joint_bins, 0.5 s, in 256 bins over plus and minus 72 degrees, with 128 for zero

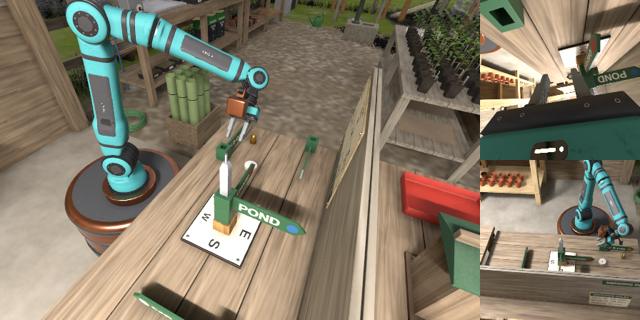R joints -43 3 110 -39 90 126, 542 262 172, 20 -68 -71, 96 27 1, 42. Camera 1012 -281 712, -46 57 -68, 75 66 5

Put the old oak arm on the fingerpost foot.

113 129 131 144 124 142 97
